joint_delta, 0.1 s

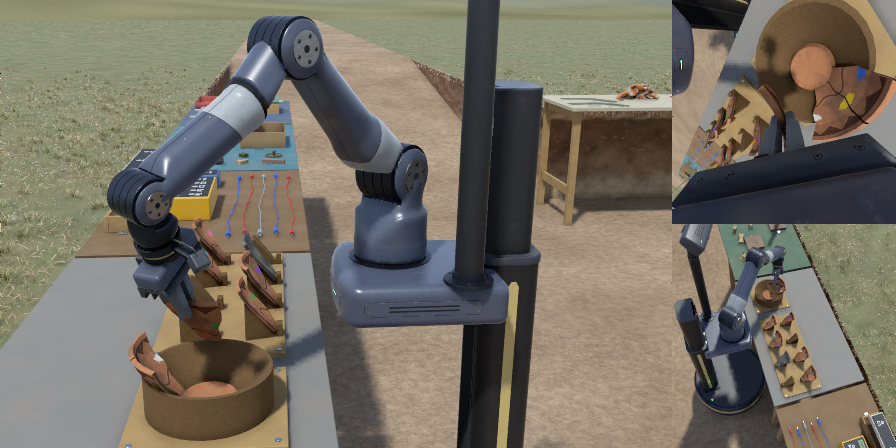R joints -42 53 66 -9 85 -108, 426 283 166, -19 -40 -90, 40 80 -44, 9. Torso joints 571. Base. Camera 278 1383 623, -8 -96 -29, -100 8 0

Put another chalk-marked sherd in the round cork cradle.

R443536439487521467491 B500500500
